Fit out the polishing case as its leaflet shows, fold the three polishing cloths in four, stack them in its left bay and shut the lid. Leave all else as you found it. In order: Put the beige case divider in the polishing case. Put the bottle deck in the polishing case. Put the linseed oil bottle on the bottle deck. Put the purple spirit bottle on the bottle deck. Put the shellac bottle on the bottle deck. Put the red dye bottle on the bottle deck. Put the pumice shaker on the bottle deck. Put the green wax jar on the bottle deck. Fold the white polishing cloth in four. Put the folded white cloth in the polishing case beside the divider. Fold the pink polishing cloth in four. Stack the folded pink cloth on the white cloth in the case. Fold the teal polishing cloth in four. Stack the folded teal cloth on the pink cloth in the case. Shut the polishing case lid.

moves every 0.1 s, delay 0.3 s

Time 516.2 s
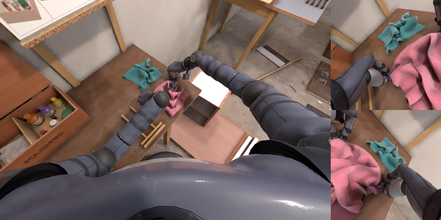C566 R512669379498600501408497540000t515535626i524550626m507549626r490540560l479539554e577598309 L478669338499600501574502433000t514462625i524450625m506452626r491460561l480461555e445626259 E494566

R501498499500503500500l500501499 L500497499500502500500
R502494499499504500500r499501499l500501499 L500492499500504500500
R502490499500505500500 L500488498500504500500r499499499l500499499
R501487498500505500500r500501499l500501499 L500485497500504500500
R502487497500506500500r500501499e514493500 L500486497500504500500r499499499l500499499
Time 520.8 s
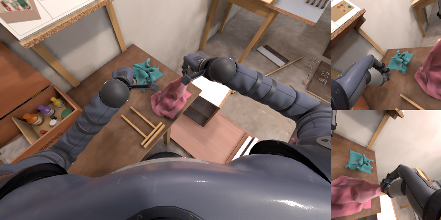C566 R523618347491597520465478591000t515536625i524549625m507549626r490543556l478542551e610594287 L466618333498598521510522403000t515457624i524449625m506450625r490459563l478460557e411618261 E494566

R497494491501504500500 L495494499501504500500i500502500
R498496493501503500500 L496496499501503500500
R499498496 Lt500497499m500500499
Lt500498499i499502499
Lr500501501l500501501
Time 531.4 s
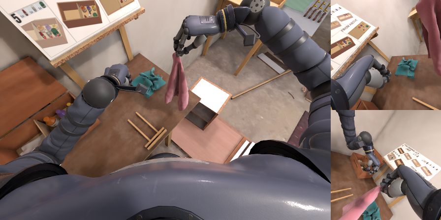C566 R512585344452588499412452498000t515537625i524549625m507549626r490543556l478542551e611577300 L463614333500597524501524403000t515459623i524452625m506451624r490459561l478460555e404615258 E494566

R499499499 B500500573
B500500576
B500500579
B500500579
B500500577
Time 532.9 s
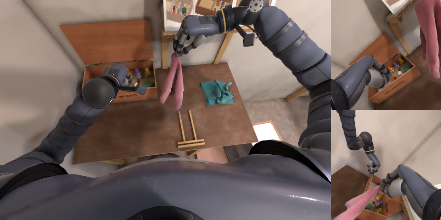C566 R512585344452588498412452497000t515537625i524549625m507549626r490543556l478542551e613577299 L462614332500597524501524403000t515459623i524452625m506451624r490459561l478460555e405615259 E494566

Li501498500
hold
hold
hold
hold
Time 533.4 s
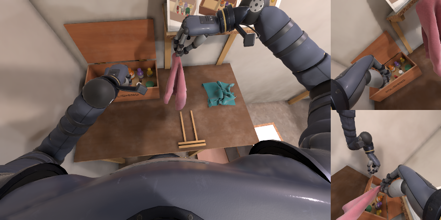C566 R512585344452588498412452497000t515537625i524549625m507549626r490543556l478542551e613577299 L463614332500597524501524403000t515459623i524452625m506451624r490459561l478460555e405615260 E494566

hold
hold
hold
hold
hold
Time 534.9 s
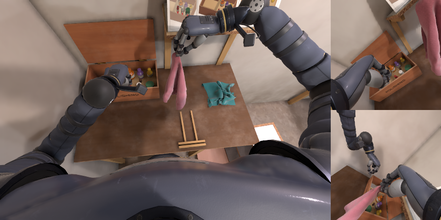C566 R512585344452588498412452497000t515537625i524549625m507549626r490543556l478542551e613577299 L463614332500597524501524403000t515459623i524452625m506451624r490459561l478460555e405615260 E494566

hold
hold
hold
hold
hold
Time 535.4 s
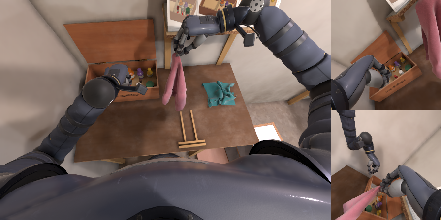C566 R512585344452588498412452497000t515537625i524549625m507549626r490543556l478542551e613577299 L463614332500597524501524403000t515459623i524452625m506451624r490459561l478460555e405615260 E494566

hold
hold
hold
hold
hold
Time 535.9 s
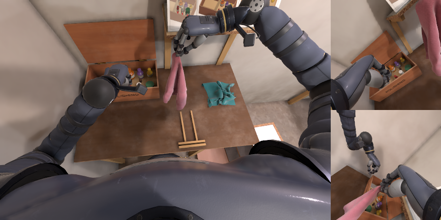C566 R512585344452588498412452497000t515537625i524549625m507549626r490543556l478542551e613577299 L463614332500597524501524403000t515459623i524452625m506451624r490459561l478460555e405615260 E494566

hold
hold
hold
hold
hold
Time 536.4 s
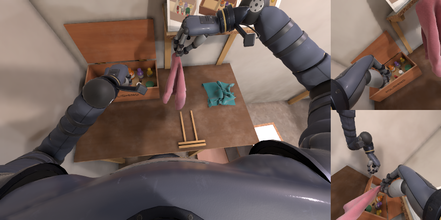C566 R512585344452588498412452497000t515537625i524549625m507549626r490543556l478542551e613577299 L463614332500597524501524403000t515459623i524452625m506451624r490459561l478460555e405615260 E494566

hold
hold
hold
hold
hold
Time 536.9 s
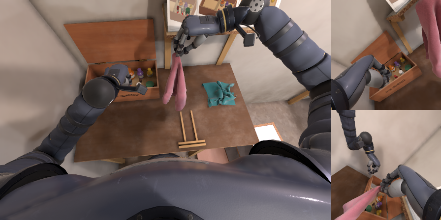C566 R512585344452588498412452497000t515537625i524549625m507549626r490543556l478542551e613577299 L463614332500597524501524403000t515459623i524452625m506451624r490459561l478460555e405615260 E494566

hold
hold
hold
Lt499497499
hold
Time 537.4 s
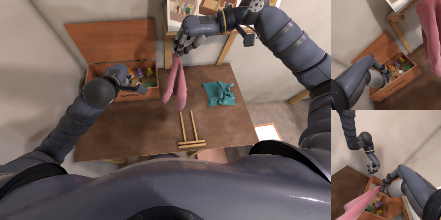C566 R512585344452588498412452497000t515537625i524549625m507549626r490543556l478542551e613577299 L463614332500597524501524403000t515459623i524452625m506451624r490459561l478460555e405615260 E494566

hold
Li500498500
hold
hold
hold
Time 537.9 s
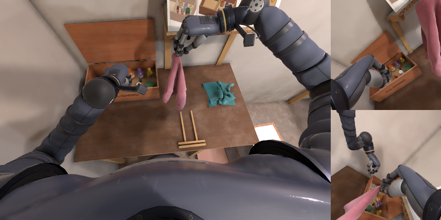C566 R512585344452588498412452497000t515537625i524549625m507549626r490543556l478542551e613577299 L463614332500597524501524403000t515459623i524452625m506451624r490459561l478460555e405615260 E494566

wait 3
Li501498500
hold
hold
R500500497500497499500 L500503501
R499500494500494498500 L499506502
R498501491501490497500 L499509503499500500500
R497501489501487497500 L498511504
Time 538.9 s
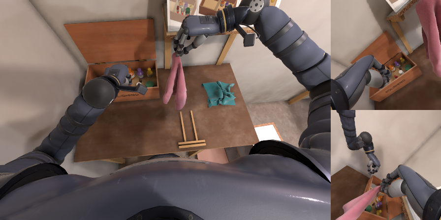C566 R512585343453588498412453495000t515537625i524549625m507549626r490543556l478542551e612577299 L463614333500597524501524403000t514460623i524452625m506451624r490459561l478460555e405615260 E494566

R497501488501486496500 L498513504499499500500
R497501488501486496500 L498513504499499500500
R497501487501486496500 L499513504499500500500
R497501487501486496500 L499513503499501500500
R497501487501486496500 L499513503
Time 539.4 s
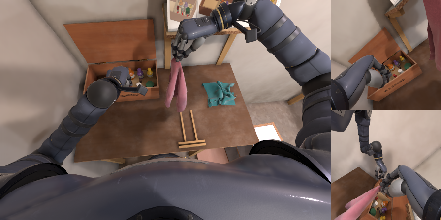C566 R511586337460591489413458475000t515537625i524549625m507549626r490543556l478542551e608577304 L462620335500597523502523403000t514460623i524452625m506451624r490459561l478460555e404616257 E494566

R497501486502486497500 L498513504
R497501486502486497500 L498513504499501500500
R496501485502485497500 L498513503
R496501485502485497500 L498512503500501500500
R496501486502486497500e490495509 L498513503500502500500
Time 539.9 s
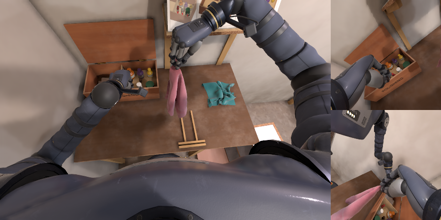C566 R510586330469594483420465452000t515537625i524549625m507549626r490543556l478542551e602576309 L461627337500598521500521402000t514460623i524452625m506451624r490459561l478460555e403616255 E494566

R496501487502488497500e491495508 L498511503
R497500489501490498500 L499510502500501500500
R498500491501492498500 L499507501500501500500
R499500494501494499500 L499505501
hold
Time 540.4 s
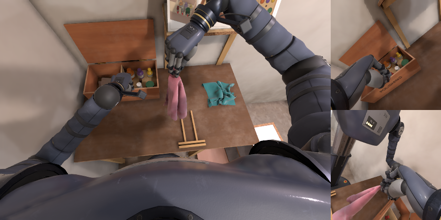C566 R509587323478596480432471432000t515537625i524549625m507549626r490543556l478542551e596575314 L460634338500598521498521402000t514460623i524452625m506451624r490459561l478460555e402616252 E494566

R500500499
hold
hold
hold
hold
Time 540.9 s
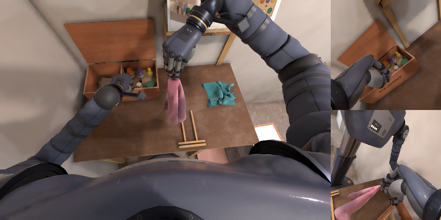C566 R508587321480596480436472429000t515537625i524549625m507549626r490543556l478542551e594575314 L460635339501598520497520402000t514460623i524452625m506451624r490459561l478460555e402616252 E494566

hold
hold
hold
hold
Lt500497499
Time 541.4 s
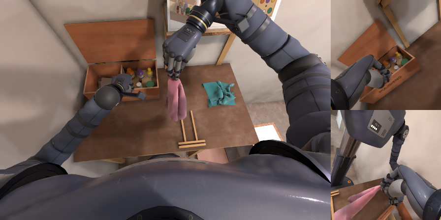C566 R508587321480596480436472429000t515537625i524549625m507549626r490543556l478542551e594575314 L460635339501598520497520402000t514460623i524452625m506451624r490459561l478460555e402616252 E494566

hold
hold
hold
hold
hold
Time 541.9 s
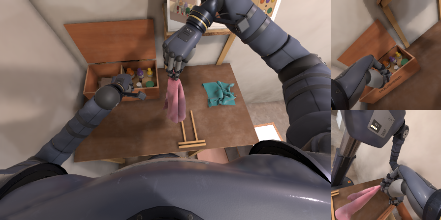C566 R508587321480596480436472429000t515537625i524549625m507549626r490543556l478542551e594575314 L460635339501598520497520402000t514460623i524452625m506451624r490459561l478460555e402616252 E494566

hold
hold
hold
hold
hold
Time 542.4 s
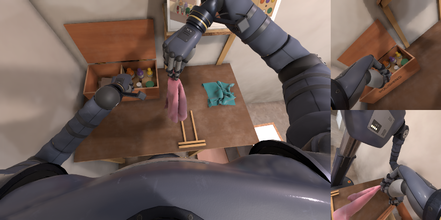C566 R508587321480596480436472429000t515537625i524549625m507549626r490543556l478542551e594575314 L460635339501598520497520402000t514460623i524452625m506451624r490459561l478460555e402616252 E494566

hold
hold
hold
Li501497500
hold
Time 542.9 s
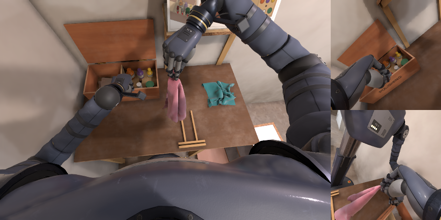C566 R508587321480596480436472429000t515537625i524549625m507549626r490543556l478542551e594575314 L460635339501598520497520402000t514460623i524452625m506451624r490459561l478460555e402616252 E494566

hold
L504501498500501498500t499500499i502494501m500497500r500500501l501500501
L508502495498501496500t499509500i502487502m500490501r500500502l501501502
L513503492497501493500t499516501i501483501m500483502r500499503l500501504
L518504489496501491500t500515501i502482501m500485501r500499503l500501504
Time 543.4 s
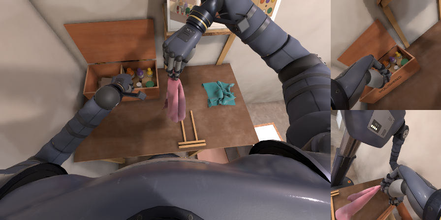C566 R508587321480596480436472429000t515537625i524549625m507549626r490543556l478542551e594575314 L461635338502598520497521402000t514460623i524452625m506451624r490459561l479460555e402616252 E494566

L521505487495502490500i500488498r500500502l500500502
L522505487494502489500t501503500i499494499l500500501e504503496
L520505487495501489500r500501501
L518505487495501489500t500499501i499500500
L515505487496502488500r500501501
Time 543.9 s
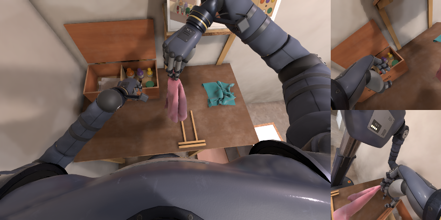C566 R508587321480596480436472429000t515537625i524549625m507549626r490543556l478542551e594575314 L471637332518598512497513401028t514476624i525432626m506433625r490459565l479461559e405618249 E494566

L513505488497502488500t500499500i500501500
L512505488497501488500
L511505488497501489500
L510505488497502489500t501499501
L509505488497502488500
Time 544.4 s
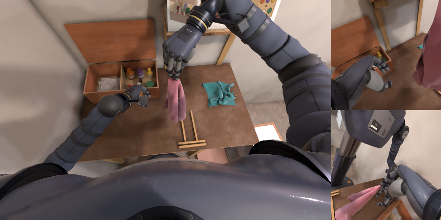C566 R508587321480596480436472429000t515537625i524549625m507549626r490543556l478542551e594575314 L480640325539592505497506400027t514475624i524432626m506433625r490460566l478461560e405619243 E494566

L509506488497501488500t501499500
L510506488498501488500
L510505489498501489500
L508504491498501491500
L506503493498501493500
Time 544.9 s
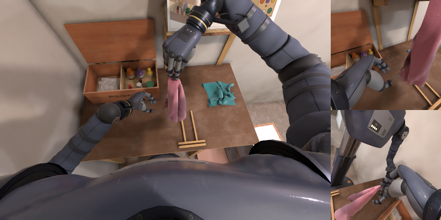C566 R508587321480596480436472429000t515537625i524549625m507549626r490543556l478542551e594575314 L486643319558582499495502400026t515474624i524432626m506432625r490460566l478461560e404619235 E494566

L505503495499501495500
L503502497499500497500
hold
hold
hold
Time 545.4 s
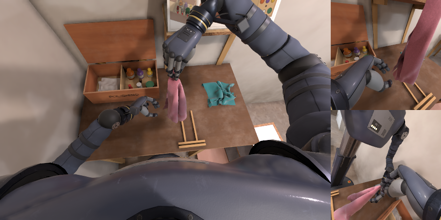C566 R508587321480596480436472429000t515537625i524549625m507549626r490543556l478542551e594575314 L489644315567574496494500400026t515474624i524432626m506432625r490460566l478461560e403618232 E494566

hold
hold
hold
hold
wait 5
L502501499
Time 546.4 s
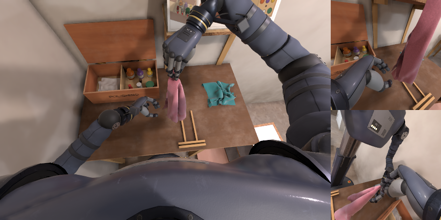C566 R508587321480596480436472429000t515537625i524549625m507549626r490543556l478542551e594575314 L489644315567574496494500400026t515474624i524432626m506432625r490460566l478461560e403618232 E494566

L505502498500500499500
L508504497
L510505497500501498500
L511505497
L511505497500500499500
L511505497500501499500
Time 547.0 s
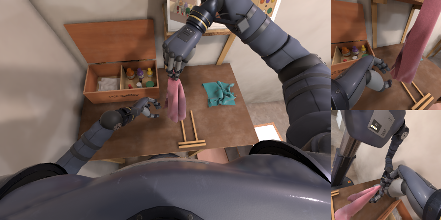C566 R508587321480596480436472429000t515537625i524549625m507549626r490543556l478542551e594575314 L492645314568573496494500400026t515474624i524432626m506432625r490460566l478461560e405620232 E494566

L511505498500502498500
L511505500500503498500
L511505500500503499500
L510504500500504500500
L509504500500504499500
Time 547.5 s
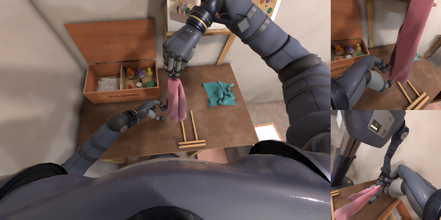C566 R508587321480596480436472429000t515537625i524549625m507549626r490543556l478542551e594575314 L498648313570571494491500400026t515474624i524432626m506432625r490460566l478461560e409621232 E494566

L507503500500504499500
L505502500500504500500
L504501500500504500500
L504502499500505500500
L503502500500505500500
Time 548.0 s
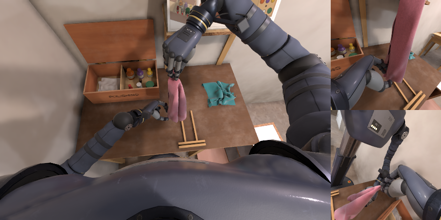C566 R508587321480596480436472429000t515537625i524549625m507549626r490543556l478542551e594575314 L503650313570570489484500401026t515474624i524432626m506432625r490460566l478461560e409622237 E494566

L503501500500504500500
L504501500500504500500
L504502499500504500500
L503501500500504500500
L502501500500503500500
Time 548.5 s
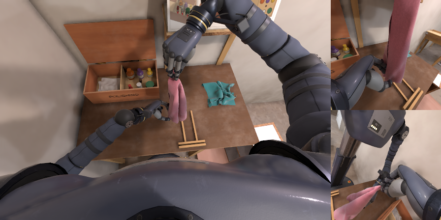C566 R508587321480596480436472429000t515537625i524549625m507549626r490543556l478542551e594575314 L505651313569570483476500403026t515474624i524432626m506432625r490460566l478461560e408621242 E494566

L502501500500503500500
hold
hold
hold
hold
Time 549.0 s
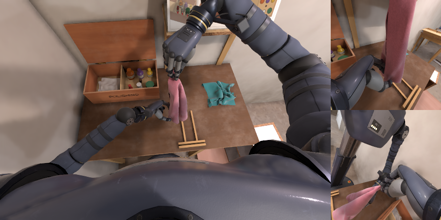C566 R508587321480596480436472429000t515537625i524549625m507549626r490543556l478542551e594575314 L506652312568570479470500405026t515474624i524432626m506432625r490460566l478461560e407620245 E494566

hold
hold
hold
hold
L498499500500498500500t500499500i499502500m500501500
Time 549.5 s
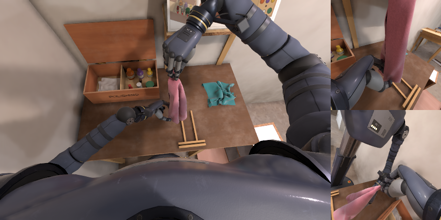C566 R508587321480596480436472429000t515537625i524549625m507549626r490543556l478542551e594575314 L506652312568570479470500405026t515474624i524432626m506432625r490460566l478461560e407620245 E494566

L495498500500496500500t500495499i499504499m500503499r500500499l501500499
L492497500500494499500t500497500i500503500m500503500r499500500l501500500
L489496500500492499500t500498500i500502500m500501500
L488497500500491499500t500495499i500504499m500503499r500499498l500500498
L489497499500490499500t499500500i500500499m500501500r500500501l500500501
L489497498500490499500i500499500r500500501l500500501
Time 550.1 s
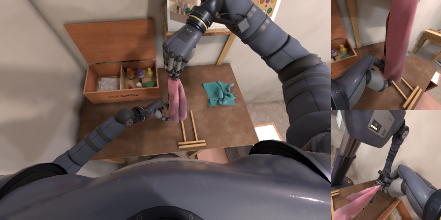C566 R508587321480596480436472429000t515537625i524549625m507549626r490543556l478542551e594575314 L504651313570570483476500403020t515470624i524436625m506435625r490460566l479461559e407620240 E494566

L488497496500491498500t500503501l500500501
L487498495500491498500e499498478
L487499495500491499500
L489498496500492499500
L491498496500493499500
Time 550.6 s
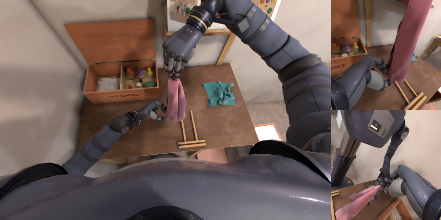C566 R508587321480596480436472429000t515537625i524549625m507549626r490543556l478542551e594575314 L497649312573568496494500400019t515470624i524436625m506436625r490460566l479461560e407621228 E494566

L494499497500495499500
L495500498500497500500
L497500499500498500500
hold
hold
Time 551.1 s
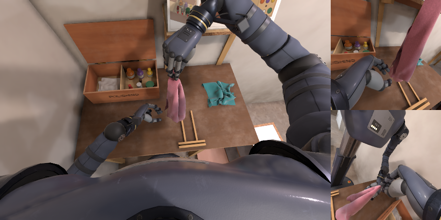C566 R508587321480596480436472429000t515537625i524549625m507549626r490543556l478542551e594575314 L492648311574567505506500400020t515471624i524436625m506436625r490460566l478461560e409620219 E494566

hold
hold
hold
hold
hold
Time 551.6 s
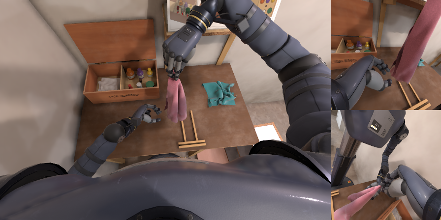C566 R508587321480596480436472429000t515537625i524549625m507549626r490543556l478542551e594575314 L492648310574567506508500400020t515471624i524436625m506436625r490460566l478461560e410620218 E494566

hold
hold
hold
hold
hold
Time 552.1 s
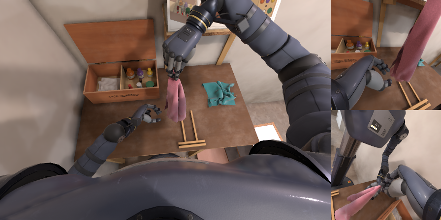C566 R508587321480596480436472429000t515537625i524549625m507549626r490543556l478542551e594575314 L492648310574567506507500400020t515471624i524436625m506436625r490460566l478461560e410620218 E494566

hold
hold
hold
hold
hold
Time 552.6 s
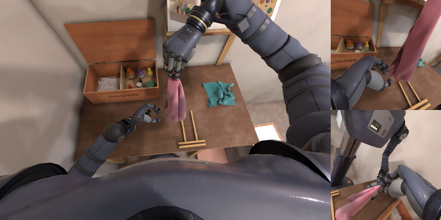C566 R508587321480596480436472429000t515537625i524549625m507549626r490543556l478542551e594575314 L492648310574567506507500400020t515471624i524436625m506436625r490460566l478461560e410620218 E494566

hold
hold
hold
hold
hold
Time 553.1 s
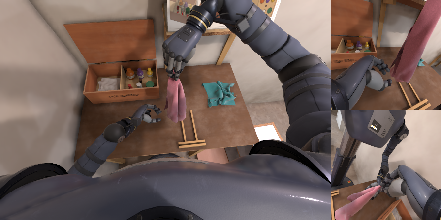C566 R508587321480596480436472429000t515537625i524549625m507549626r490543556l478542551e594575314 L492648310574567506507500400020t515471624i524436625m506436625r490460566l478461560e410620218 E494566

L502501499t500502500i500498500m500498500
L504501499500499500500
L506502498
L507502498500498500500
L508503498500498500500
L508503498500498500500
